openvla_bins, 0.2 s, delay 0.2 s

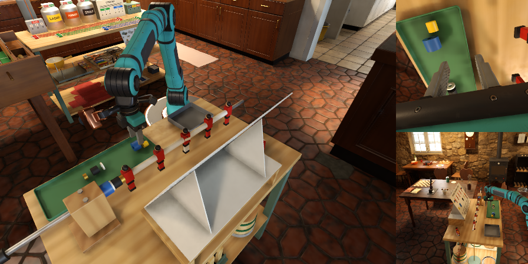R -224 20 793, 0 75 66, 70 47 -53, 44. Base. Camera 672, 0 -75 -66

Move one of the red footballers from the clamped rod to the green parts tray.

163 110 133 128 128 128 101 128 128 128
